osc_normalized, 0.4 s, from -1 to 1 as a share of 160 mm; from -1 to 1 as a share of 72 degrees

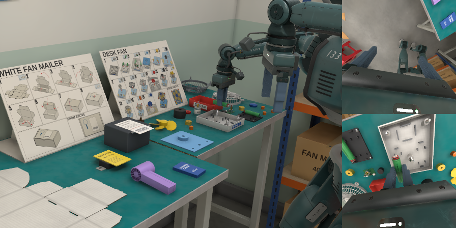R 312 -545 79, -1 0 -100, 63 77 -1, 17. L 329 256 345, 0 0 -100, 0 -100 0, 110. Base. Camera 639 1371 679, -6 -94 -33, -100 4 8

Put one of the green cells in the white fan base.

[0.008, 0.009, -0.141, 0.000, 0.000, 0.000, 1.00, 0.000, 0.000, 0.000, 0.000, 0.000, 0.000, -1.00, 0.000, 0.000, 0.000]
